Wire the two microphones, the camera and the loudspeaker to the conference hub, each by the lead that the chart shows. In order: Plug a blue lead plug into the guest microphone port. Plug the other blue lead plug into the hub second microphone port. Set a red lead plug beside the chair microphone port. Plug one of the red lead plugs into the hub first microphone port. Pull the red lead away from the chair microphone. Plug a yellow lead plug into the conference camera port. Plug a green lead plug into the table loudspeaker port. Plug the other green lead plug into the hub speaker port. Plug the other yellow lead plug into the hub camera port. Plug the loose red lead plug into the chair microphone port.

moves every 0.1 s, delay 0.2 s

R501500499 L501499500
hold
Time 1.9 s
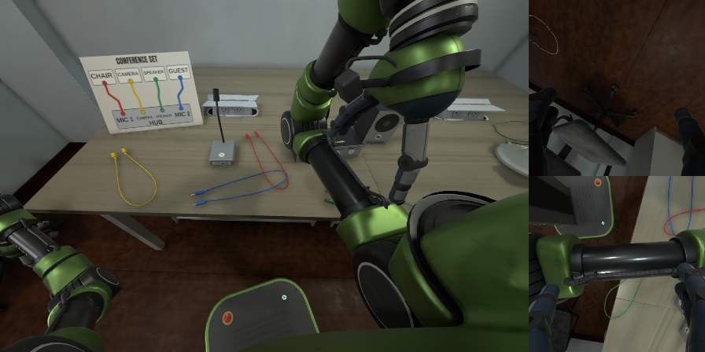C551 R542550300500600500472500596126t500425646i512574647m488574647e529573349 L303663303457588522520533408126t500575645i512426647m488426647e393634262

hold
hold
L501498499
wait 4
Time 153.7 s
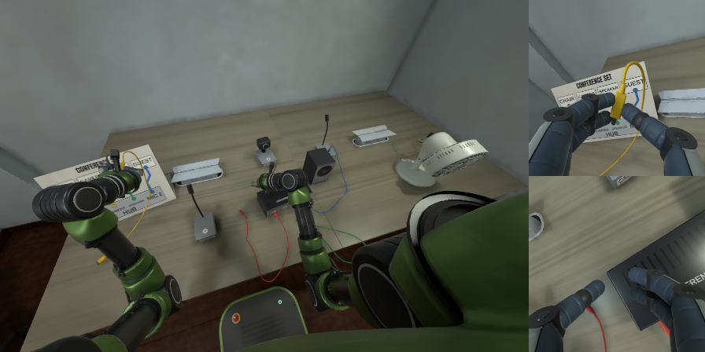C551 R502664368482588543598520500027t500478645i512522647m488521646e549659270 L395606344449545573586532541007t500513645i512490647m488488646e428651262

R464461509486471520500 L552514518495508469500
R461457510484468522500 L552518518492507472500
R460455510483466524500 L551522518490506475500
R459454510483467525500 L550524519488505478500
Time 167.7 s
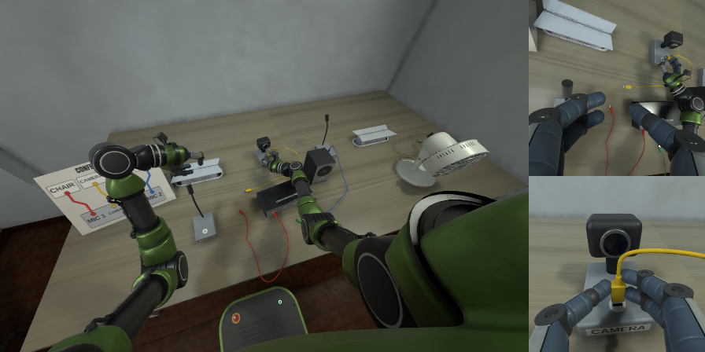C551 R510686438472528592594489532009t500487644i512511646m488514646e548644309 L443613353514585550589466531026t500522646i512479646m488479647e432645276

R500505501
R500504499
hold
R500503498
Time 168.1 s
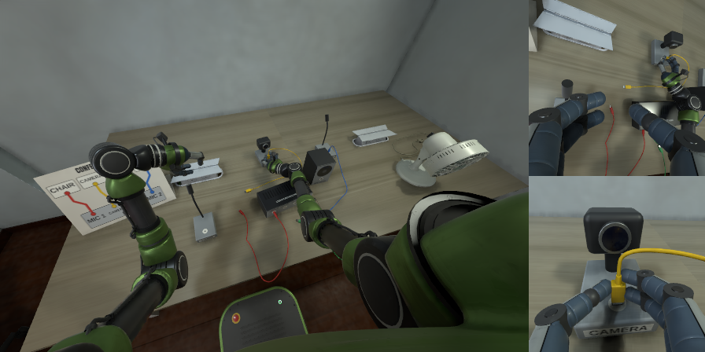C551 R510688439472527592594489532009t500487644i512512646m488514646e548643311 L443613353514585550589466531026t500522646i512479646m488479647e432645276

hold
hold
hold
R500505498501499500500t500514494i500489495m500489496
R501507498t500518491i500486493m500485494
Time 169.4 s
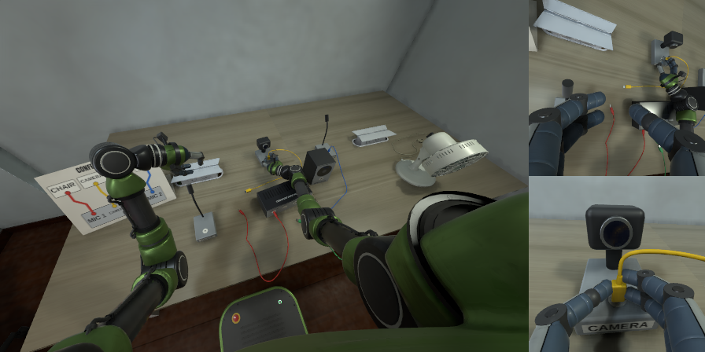C551 R510690439471523593594488533007t500488644i512511646m488514646e549642313 L442613353515585550589466531026t500522646i512479646m488479647e432645276

R499504498
R499504497
R500502497
R500500497
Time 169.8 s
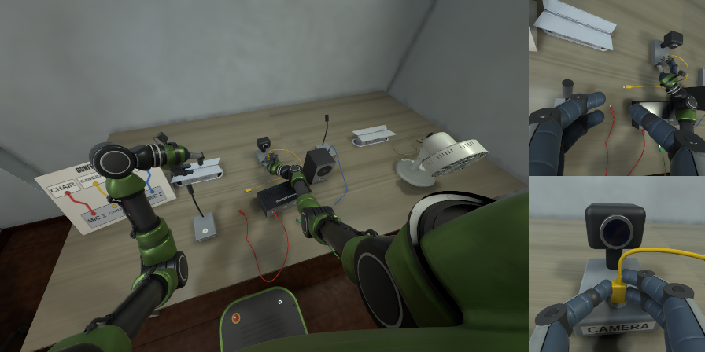C551 R510690440471524593594488533007t500488644i512511646m488514646e548642314 L443613353514585550589466531026t500522646i512479646m488479647e432645276

R501498498
R501497498
hold
hold
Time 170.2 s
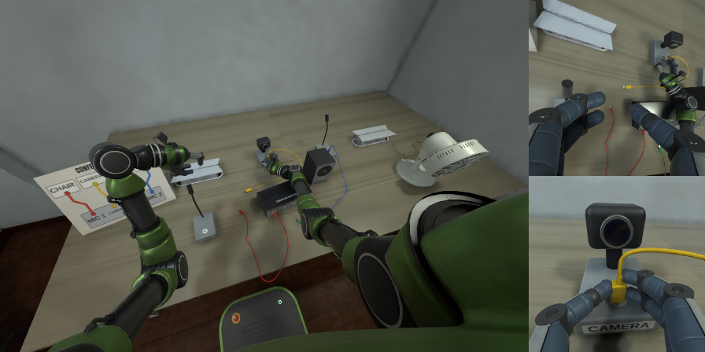C551 R510690439471524592594488533007t500488644i512511646m488514646e548643312 L443613353514585550589466531026t500522646i512479646m488479647e432645276

hold
hold
Rt500517492i500486494
R500497499t500511495i500491496m500490496
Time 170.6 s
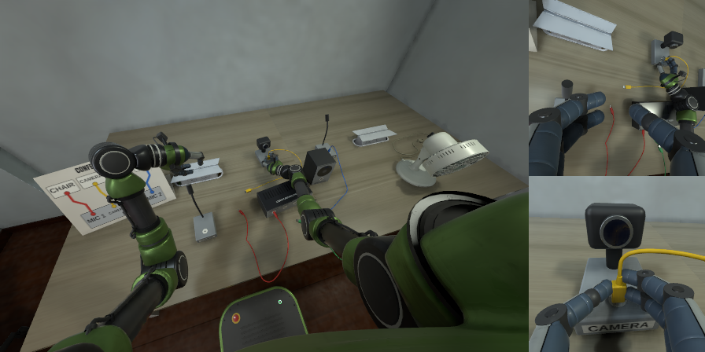C551 R510689438471524592594488533007t500488644i512511646m488514646e549643312 L443613353514585550589467531026t500522646i512479646m488479647e432645276

Rt500499499i500502499m500499499
Rt500491502i500509501m500506501
Rt500490502i500510501m500507501
Rt500490502m500506501
Rt500496500m500503500
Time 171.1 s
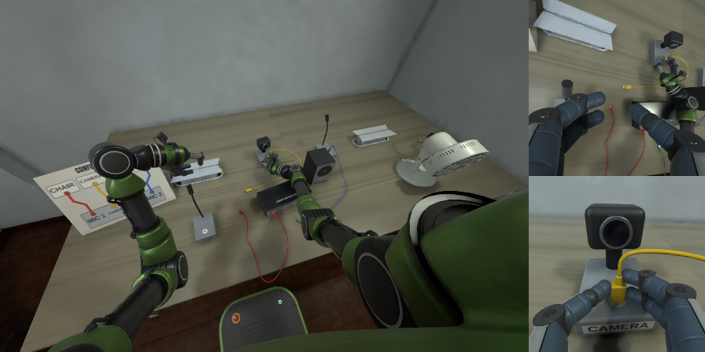C551 R510689439471524592594488533016t500483645i512516646m488517646e549643312 L443613353514585550589466531026t500522646i512479646m488479647e432645276

Rt500499500i500501500
R500499498t500501500
R501498496
R502497493
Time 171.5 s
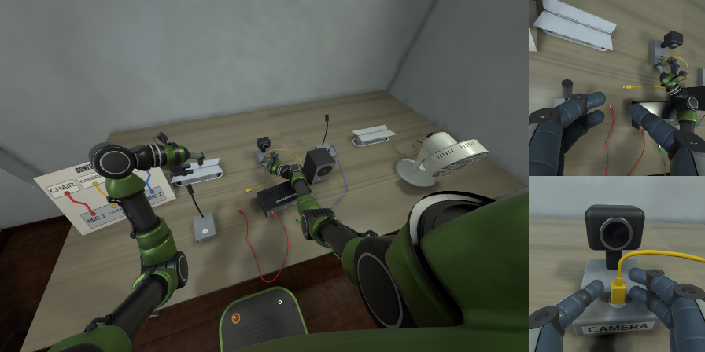C551 R510689439471524592594488533027t500477645i512521647m488521647e549643312 L443613353514585550589466531026t500522646i512479646m488479647e432645276

R503495488
R504493483
R505490476
R505487470
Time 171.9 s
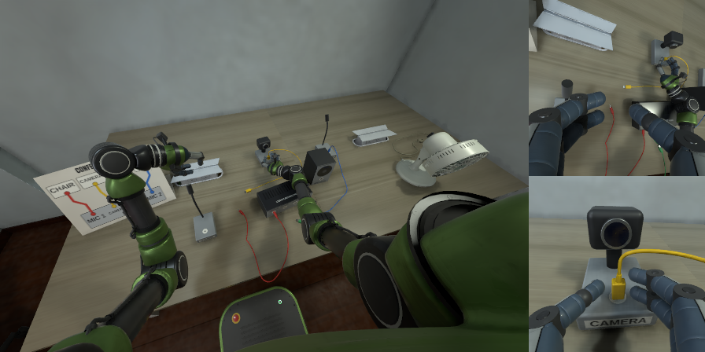C551 R511688435471524592594488533027t500478646i512521647m488521647e549646307 L443613353514585550589466531026t500522646i512479646m488479647e432645276

R504484466
R503480466
R502473470
R501465476
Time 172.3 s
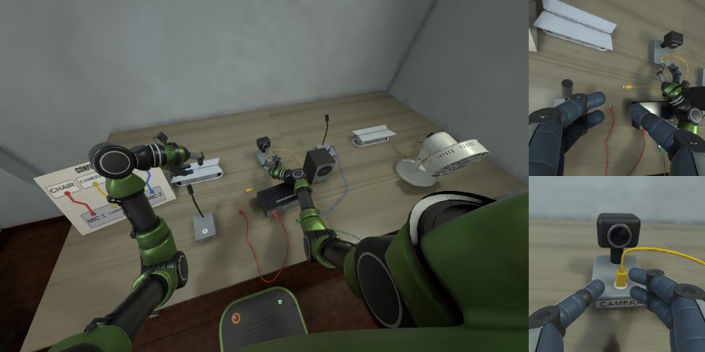C551 R512683424471525592594488533026t500478646i512521647m488521647e550653293 L443613353515585550589466531026t500522646i512479646m488479647e432645276

R501456485
R500450492
R500450496
R500455498
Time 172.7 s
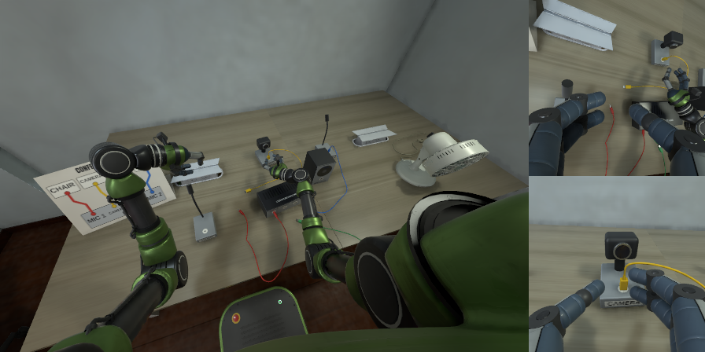C551 R513668418471525592594488533026t500478646i512521647m488521647e551656286 L443613353515585550589466531026t500522646i512479646m488479647e432645276

R500465499
R500475499
R500486499
hold
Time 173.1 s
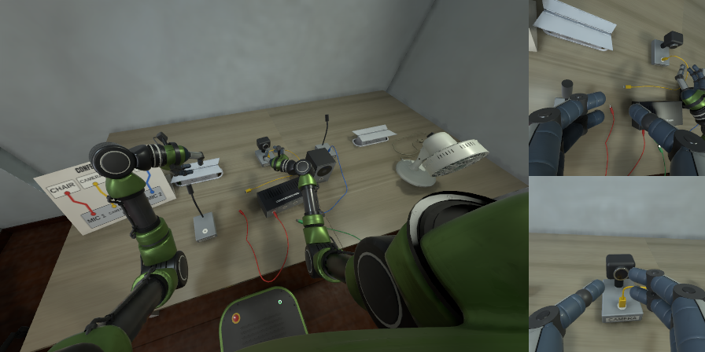C551 R513655418471524592594488533026t500478646i512521647m488521647e551655287 L443613353514585550589466531026t500522646i512479646m488479647e432645276

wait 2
R500499499
R500495499e500495501 L500495499e500495500
R500488499e500488501 L500488499e500488500
R500479499e500480501 L500479499e500480501
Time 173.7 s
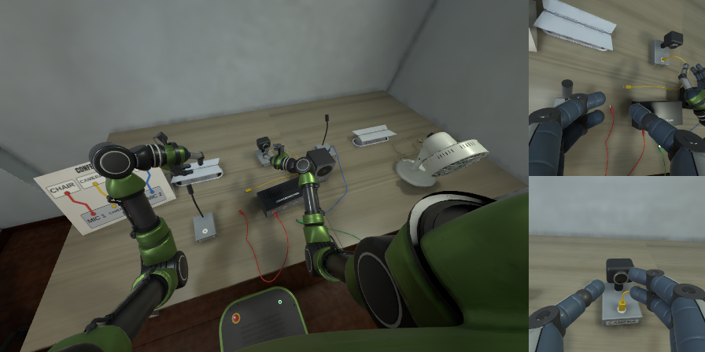C551 R513654418471524592594488533026t500478646i512521647m488521647e551655287 L443613353514585550589466531026t500522646i512479646m488479647e432645276

R500471499e500476502 L500472498e499474503
R500468499e500474502 L500469498e499472504
R500470499e500474502 L500470498e499472503
R500473499e500474501 L500472499e499473502
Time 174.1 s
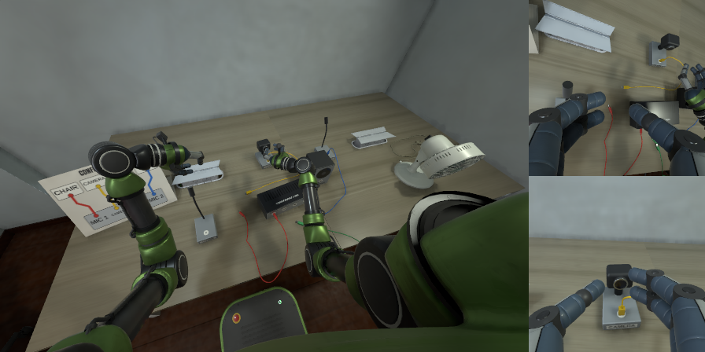C551 R513653418471524592594488533026t500478646i512521647m488521647e551654287 L443612353514585550589467531026t500522646i512479646m488479647e431643277

R500474499e500474501 L500474499e500474501
R500475499e500474501 L500475499e500475500
R500475499e500475501 L500475499e500475500
R501478499e500475500 L500478499e501477498
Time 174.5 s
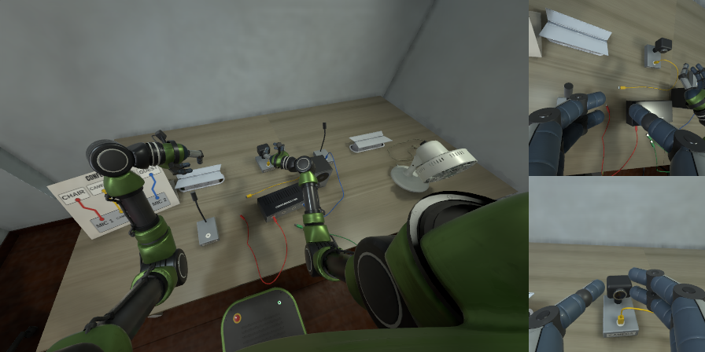C551 R513652418471524592594488533026t500478646i512521647m488521647e551654287 L442612353514585550589467531026t500522646i512479646m488479647e431643277

R501485499e500479500 L500485499e501482495
hold
R500498498
hold
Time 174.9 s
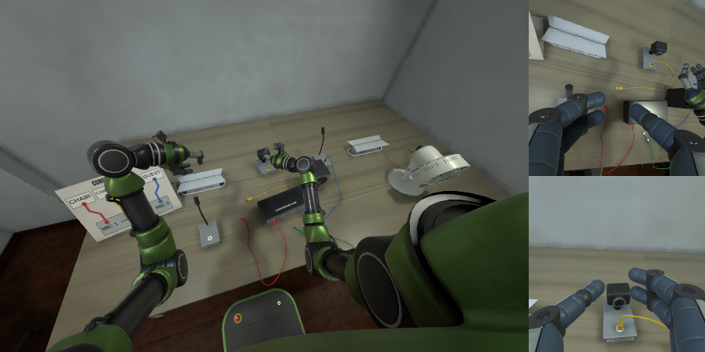C551 R513654418471524592594488533026t500478646i512521647m488521647e551655287 L442613353514585550589466531026t500522646i512479646m488479647e432645276

hold
hold
hold
B500498500
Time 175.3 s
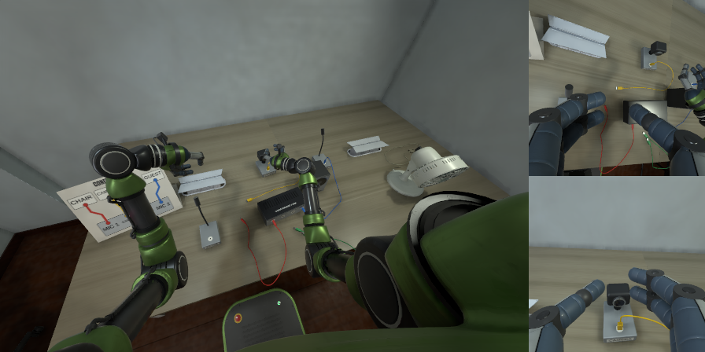C551 R513654418471524592594488533026t500478646i512521647m488521647e551655287 L442614353514585550589466531026t500522646i512479646m488479647e432645276

B499492500
B498484501
B497476501
B496467501
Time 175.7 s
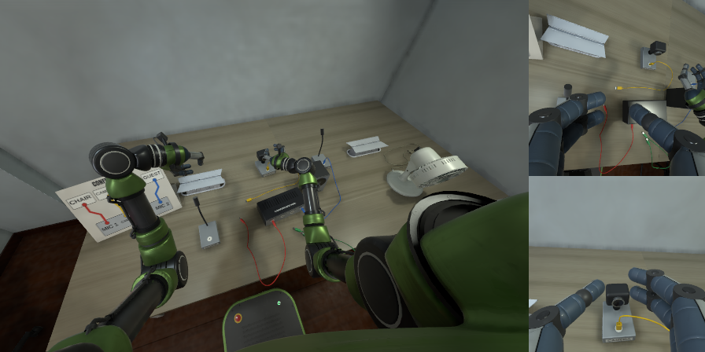C551 R514654418471524592594488533026t500478646i512521647m488521647e552655287 L443614353515585550589466531026t500522646i512479646m488479647e433645276

B494459502
B494453502
B493448502
B493443503
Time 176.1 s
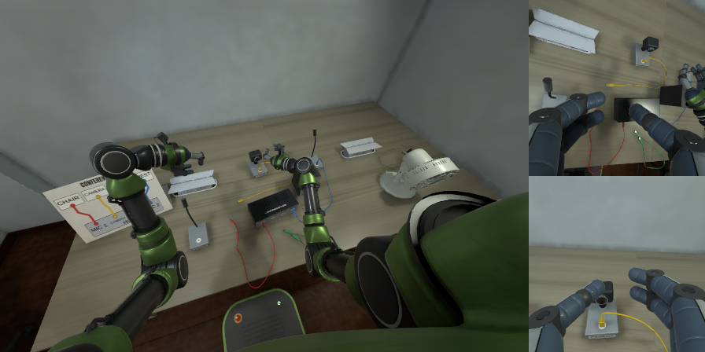C551 R513654418471524592594488533026t500478646i512521647m488521647e551655287 L443613353515585550589466531026t500522646i512479646m488479647e432645276

B492439503
R501499500 B492436503
B492434503
B492433503
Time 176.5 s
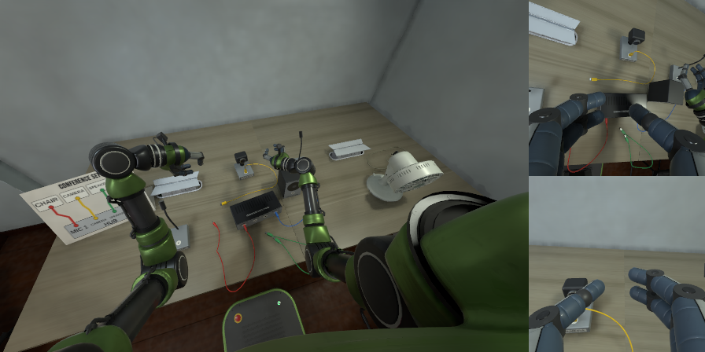C551 R513654418471524592594488533026t500478646i512521647m488521647e551655287 L443614353515585550589466531026t500522646i512479646m488479647e432645276

B492434502
B492436502
B492438503
B492442503
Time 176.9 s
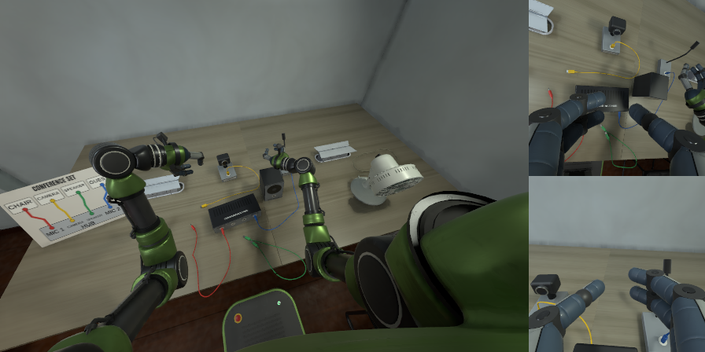C551 R512654418470524592594488533026t500478646i512521647m488521647e550655287 L442613353514585550589467531026t500522646i512479646m488479647e431645276

B493447502
B494452502
B495458502
B496466501
